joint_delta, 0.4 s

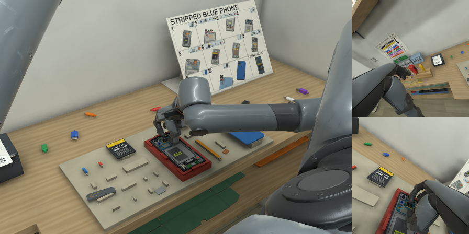R joints -3 41 -23 115 1 -79 72, 502 -326 47, 1 1 -100, 80 -60 0, 8, tips 17 29 108, 25 63 109, 6 44 70, -13 41 62. L joints 59 75 -25 130 75 -98 61, 517 194 447, 0 0 -100, -100 0 0, 96, tips 17 13 122, 29 -106 123, 6 -107 125, -18 -107 121. Torso joints 738. Base. Camera 125 413 662, 36 -76 -55, -90 -43 1

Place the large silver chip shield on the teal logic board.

R506452400555415410555501t500500500i500500500m500500504r500500503 B500500500
